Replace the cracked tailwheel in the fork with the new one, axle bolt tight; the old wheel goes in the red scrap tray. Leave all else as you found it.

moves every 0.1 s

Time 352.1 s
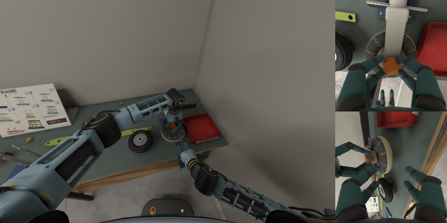C548 R515640312470557576521582447057t519463631i519537631m481536631r481463631e600605235 L508636345500600500597500524028t518523631i519478631m481478631r481522631e447575299 E500548

L499499499500576500500
L499499499500576500500
L499499499500576500500
L499499499500575500500e500497501
L499500499500575500500
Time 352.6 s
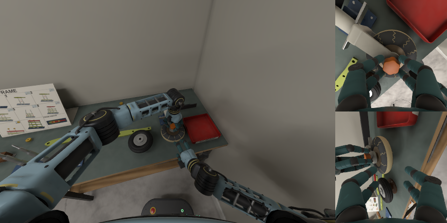C548 R515640312470557576521582447057t519463631i519537631m481536631r481463631e600605235 L508636345500600500572501431028t518523631i519478631m481478631r481522631e446572300 E500548

L499499499500575500500
L499499499500576500500
L499499499500576500500
L499499499500572500500t500494500i500505500m500505500r500495500
L499499499500555500500
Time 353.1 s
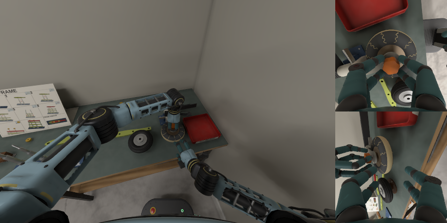C548 R515640312470557576521582447057t519463631i519537631m481536631r481463631e600605235 L508636345500600500483500402024t518520631i519480631m481480631r481521631e446570300 E500548

L499500499500534500500t500494500i500505500
L499499499500517500500t500494500i500505500m500505500r500495500
Lt500499500i500505500m500505500r500495500
Lt500498500i500502500m500501500r500499500
Lt500488494i500516493m500516493r500485493
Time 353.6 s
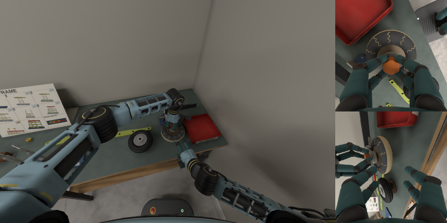C548 R515640312470557576521582447057t519463631i519537631m481536631r481463631e600605235 L508636345500600500462500408015t518516632i519484631m481484631r481516631e446569301 E500548

Lt500482491i500524487m500524488r500476488
Lt500485493i500521490m500520490r500480490
L499499499t500489495i500518491m500517492r500483492
Lt499488495i500519490m500518491r500481491
L499499499500488500500i500521490m500519491
L499499499500467500500m500519490r500480490
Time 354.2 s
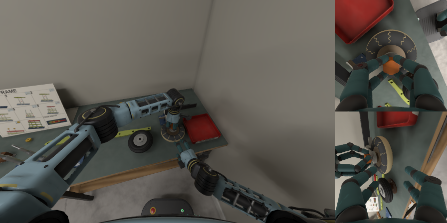C548 R515640312470557576521582447057t519463631i519537631m481536631r481463631e600605235 L508636345500600500467500406008t519512629i519488630m481487630r481513630e446569301 E500548

L499499499500446500500
L499499499500433499500i500520490m500519491
L499498499500427499500t499486494i500523488m500522489r500478488
L499498499500425499500t499484493i500525486m500524487r500475486e500508497
L499499499500424500500t499482491i500528483m500527484r500472484
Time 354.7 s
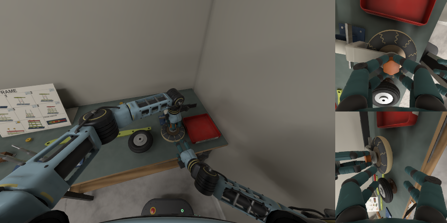C548 R515640312470557576521582447057t519463631i519537631m481536631r481463631e600605235 L508636345500600500551500414007t520511629i519488630m481488629r481513630e446571300 E500548

L499499499500424500500
L499499499500424500500t499484492i501527484m501526485r501473485
L499498499500425500500i501526485m501525486r501474486
L499498499500425500500
L499499499500424500500t498485493i501525485m501524486r501475486
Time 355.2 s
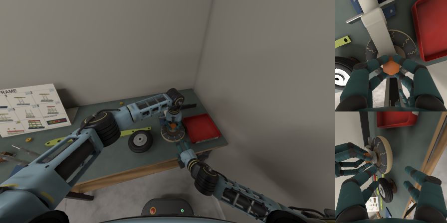C548 R515640312470557576521582447057t519463631i519537631m481536631r481463631e600605235 L508636345500600500600500497006t520511629i519488630m481488629r481513630e446574299 E500548

L499499499501424500500
L499499499501424500500i501525486m501524487e502509496
L499499499500424500500t498486494i501525486m501524487r501475487
L499499499500424500500i501525486m501524487r501475487
L499499499500424500500i501525486m501524487r501475486
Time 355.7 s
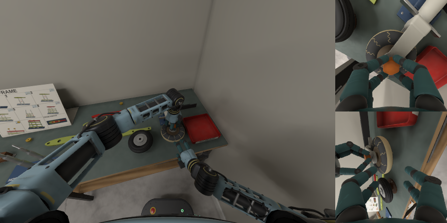C548 R515640312470557576521582447057t519463631i519537631m481536631r481463631e600605235 L507636345500600500556500583006t519511629i519488630m481488629r481513630e447577298 E500548

L499499499500424500500i501524486m501524487r501476486
L499499499500424500500i501524486m501523487r501476487
L499499499500424500500t498487494i501523487m501523488r501477487
L499499499500424500500i501523487m501522488r501477488
L499499499500425500500i501523487m501522488r501477488e506509495
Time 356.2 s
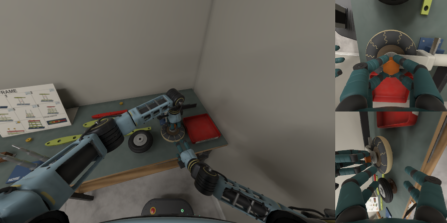C548 R515640312470557576521582447057t519463631i519537631m481536631r481463631e600605235 L508636345500600500461500592007t519511629i519488630m481488629r481513630e448579297 E500548

L499499499500425500500i501523487m501522488r501477488
L499499499500424499500i501523487m501522488r501477488
L499499499500424499500i501523487m501523488r501477488
L499499499500424499500i502523487m502523488r502477488
L499499499500435500500t499493498i501512495m501512495r501488495
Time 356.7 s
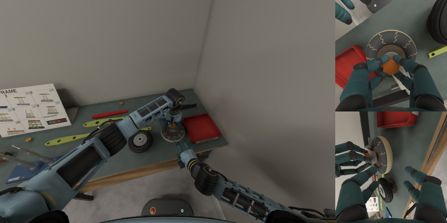C548 R515640312470557576521582447057t519463631i519537631m481536631r481463631e600605235 L508636345500600500401500517007t519511629i519488630m481488630r481513630e450583295 E500548

L499499499500455500500t500501500i500501500m500500499r500501500
Lt500502500i500498500m500498500r500502500
Lt500504500i500496500m500496500r500504500
L499499499500496500500t499507500i500493500m500494500r500506500
Lt499509501i500492501m500492501r500508501
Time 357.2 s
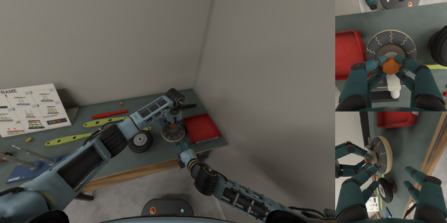C548 R515640312470557576521582447057t519463631i519537631m481536631r481463631e600605235 L508636345500600500401500487018t519517630i519482630m481482630r481518630e450584294 E500548

Lt499508501i500492501m500492501r500508501
Lt500504501i500496501m500496501r500503501
Li500499500m500499500
Lm500501500
L499500499
hold
L499501499
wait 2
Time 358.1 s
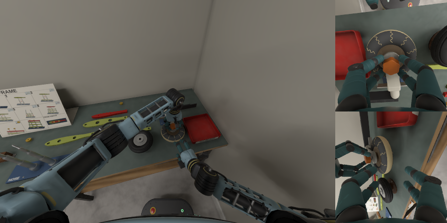C548 R515640312470557576521582447057t519463631i519537631m481536631r481463631e600605235 L508636345500600500401500487028t519522631i519478631m481478631r481522631e451584294 E500548

hold
L499499499500523500500
L499499499500545500500
L499499499500564500500
L499499499500572500500e496494503
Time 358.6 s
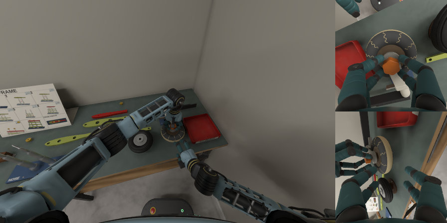C548 R515640312470557576521582447057t519463631i519537631m481536631r481463631e600605235 L508636345500600500402500521028t519522631i519478631m481478631r481522631e450582295 E500548

L499499499500575500500
L499499499500576500500
L499500499500576500500
L499499499500576500500
L499499499500576500500
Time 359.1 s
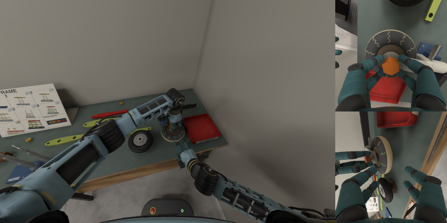C548 R515640312470557576521582447057t519463631i519537631m481536631r481463631e600605235 L508636345500600500465500594028t519522631i519478631m481478631r481522631e448580296 E500548

L499499499500576500500
L499499499500576500500
L499499499500577500500
L499499499500577500500
L499499499500577500500
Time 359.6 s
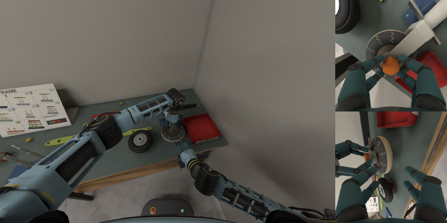C548 R515640312470557576521582447057t519463631i519537631m481536631r481463631e600605235 L508636345500600500561500579028t519522631i519478631m481478631r481522631e447576298 E500548

L499499499500576500500
L499500499500576500500e499496501
L499499499500576499500
L499500499500576499500
L499499499500577500500
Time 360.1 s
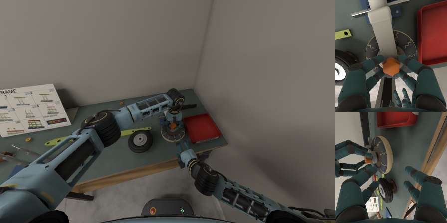C548 R515640312470557576521582447057t519463631i519537631m481536631r481463631e600605235 L508636345500600500600500491028t519522631i519478631m481478631r481522631e447574299 E500548

L499499499500577500500
L499499499500577500500
L499499499500576500500
L499500499500576500500
L499499499500576500500
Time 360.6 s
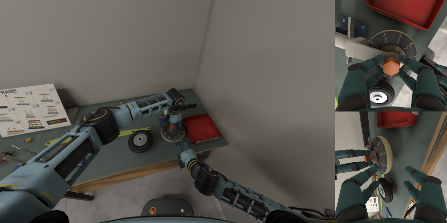C548 R515640312470557576521582447057t519463631i519537631m481536631r481463631e600605235 L508636345500600500545500411028t519522631i519478631m481478631r481522631e446571300 E500548

L499499499500576500500
L499499499500573500500t500495500i500505500m500504500r500495500
L499499499500555500500
L499499499500535500500r500495500
Lt500495500i500505500m500504500r500495500
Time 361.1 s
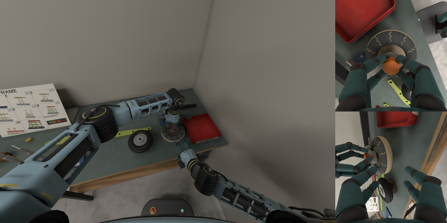C548 R515640312470557576521582447057t519463631i519537631m481536631r481463631e600605235 L508636345500600500463500407020t519518631i519482631m481481631r481518631e446569301 E500548

Lt500495500i500505500m500504500r500495500
hold
Lt500499499i500501499m500500501r500498499
Lt500489495i500518492m500516493r500482492
Lt499479489i500532482m500530483r500468481
L499499499500497500500i500531482m500530483
